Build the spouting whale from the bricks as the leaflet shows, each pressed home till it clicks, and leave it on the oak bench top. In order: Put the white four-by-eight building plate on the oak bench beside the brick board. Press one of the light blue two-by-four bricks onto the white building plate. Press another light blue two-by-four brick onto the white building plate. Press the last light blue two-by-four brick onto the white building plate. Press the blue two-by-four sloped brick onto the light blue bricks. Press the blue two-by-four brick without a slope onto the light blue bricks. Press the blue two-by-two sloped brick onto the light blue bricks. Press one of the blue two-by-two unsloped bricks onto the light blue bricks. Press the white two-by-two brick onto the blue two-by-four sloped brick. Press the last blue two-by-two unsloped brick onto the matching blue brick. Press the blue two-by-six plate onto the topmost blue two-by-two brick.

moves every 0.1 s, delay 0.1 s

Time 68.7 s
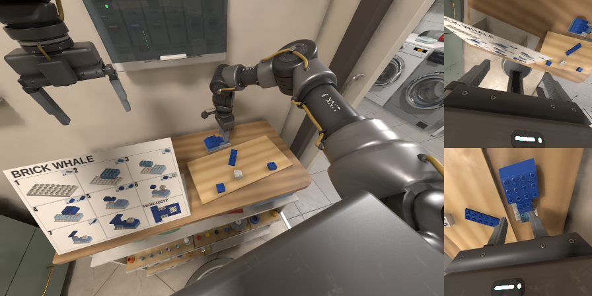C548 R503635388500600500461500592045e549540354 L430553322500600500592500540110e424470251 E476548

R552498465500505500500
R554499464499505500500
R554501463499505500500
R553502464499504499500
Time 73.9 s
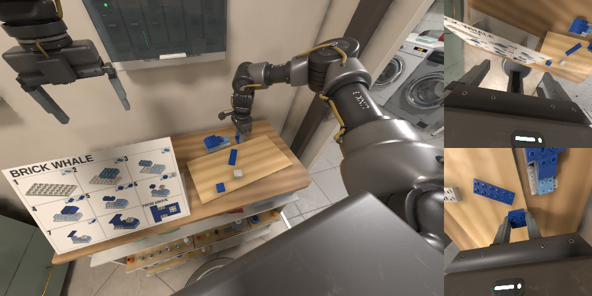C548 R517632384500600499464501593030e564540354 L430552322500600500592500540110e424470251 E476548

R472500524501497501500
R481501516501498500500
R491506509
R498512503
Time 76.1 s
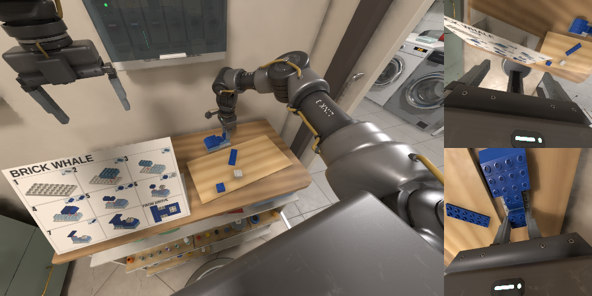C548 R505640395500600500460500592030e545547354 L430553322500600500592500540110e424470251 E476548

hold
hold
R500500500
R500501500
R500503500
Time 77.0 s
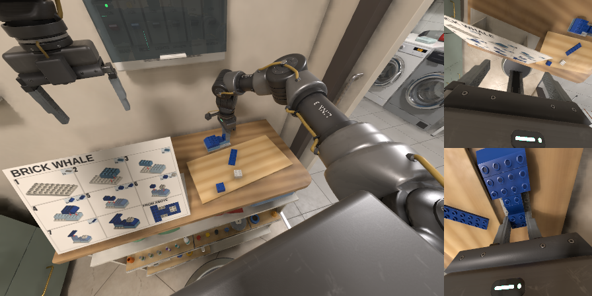C548 R504642396500600501460499592030e544549355 L430552322500600500592500540110e424470252 E476548

R500507500
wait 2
R500504500499500500506
R500501500499500500515
R500500500499500500511
hold
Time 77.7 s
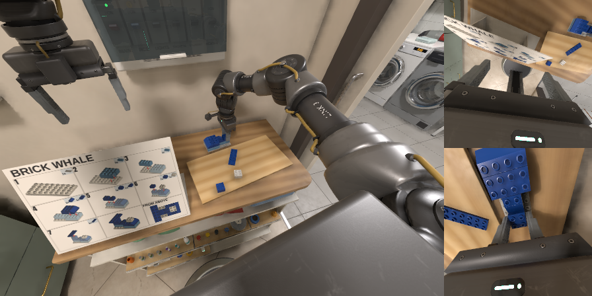C548 R504642396500600500460500592041e544549354 L430552322500600500592500540110e424470251 E476548

hold
R500498499
R500493499
R500487500
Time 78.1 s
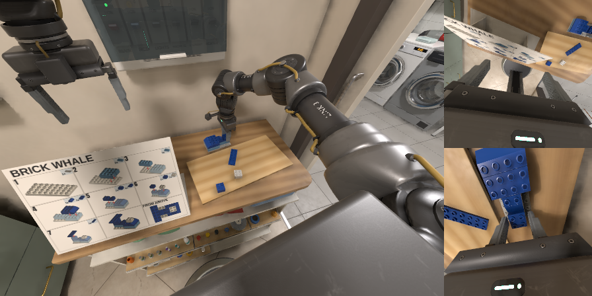C548 R504642396500600500460500592041e544549354 L430552322500600500592500540110e424470251 E476548

R500482500
R500482498500500500504
R502487491500501500500
R504494482500503500500
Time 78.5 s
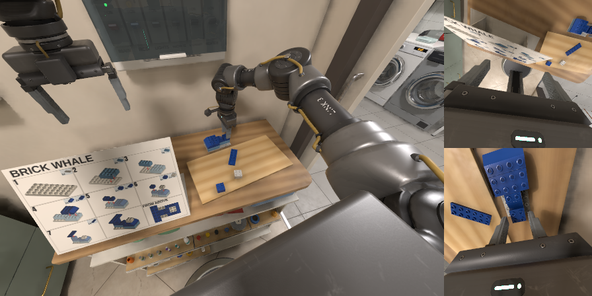C548 R504635395500600500460500592041e545544354 L430552322500600500592500540110e424470251 E476548

R507497469500506500500
R510498457500508500500
R513498447500509500500
R514498442500510500500e533495498
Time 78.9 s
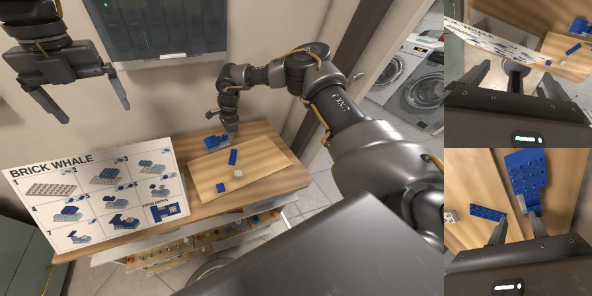C548 R507634383500600500467500594045e556542354 L430553322500600500592500540110e424470251 E476548

R514500439499511500500
R513502440499511500500e521497498
R512504444499511500500e512494498
R511505450499510500500e507495499
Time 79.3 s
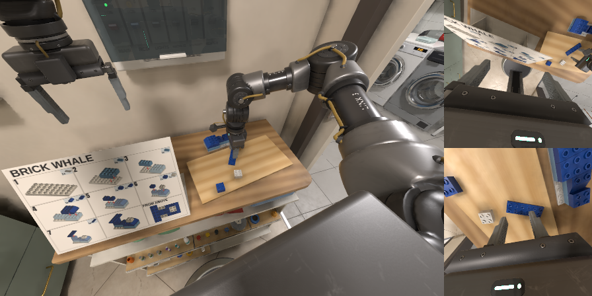C548 R512634359500600501481499598045e568541354 L430553322500600500592500540110e424470251 E476548

R509505460499507500500
R506504473499504499500
R503508486499502499500
R501511495499501500500
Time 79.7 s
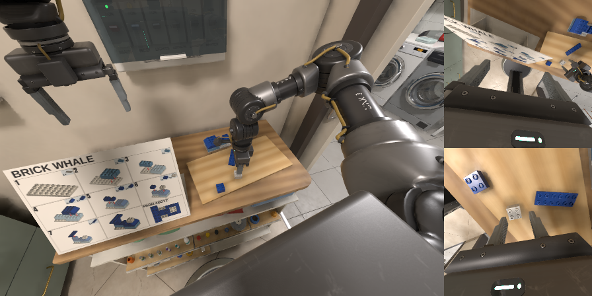C548 R516636343500600501492499600045e570541354 L430553322500600500592500540110e423470251 E476548

R500510499
R500506500
hold
R500501500
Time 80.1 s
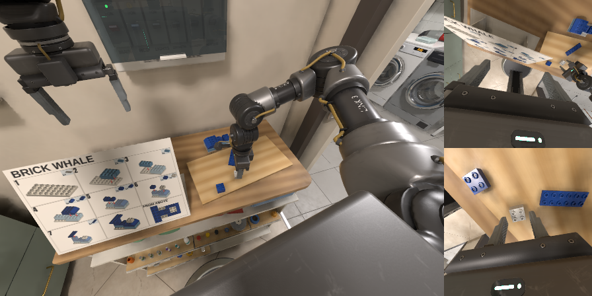C548 R516640341500600500493500600045e569544354 L430553322500600500592500540110e423470251 E476548

hold
hold
hold
R500504500
R500508499500499500500
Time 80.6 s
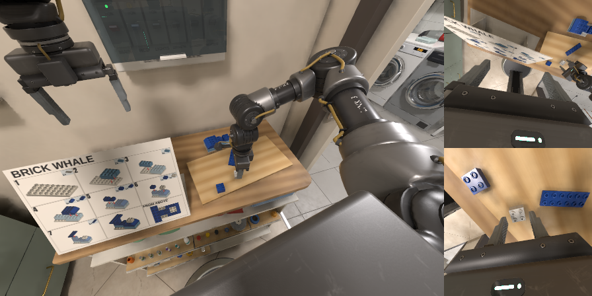C548 R516640342500600500493500600045e569544354 L430553322500600500592500540110e423470251 E476548

R500512499
R500512500
R500510500
R500506500
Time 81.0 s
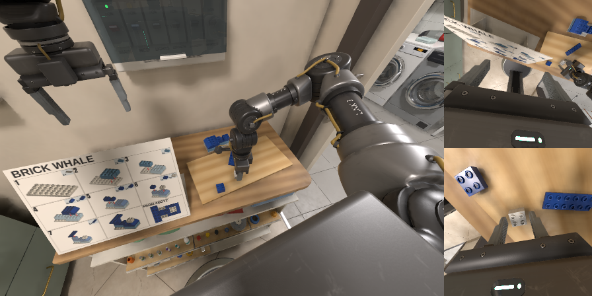C548 R516645341500600500492500600045e569547354 L430553322500600500592500540110e423470251 E476548

hold
hold
R500500500
hold
R500500500500500500474
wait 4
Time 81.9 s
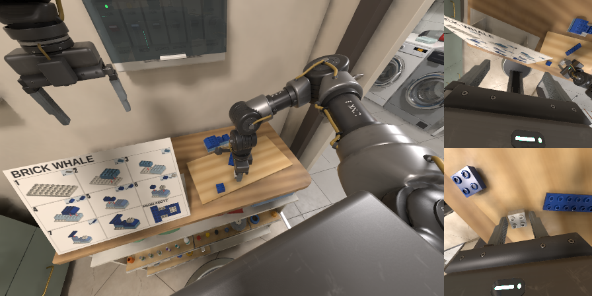C548 R516646342500600500492500600045e569548354 L430553322500600500592500540110e423470251 E476548

hold
hold
hold
R500499500
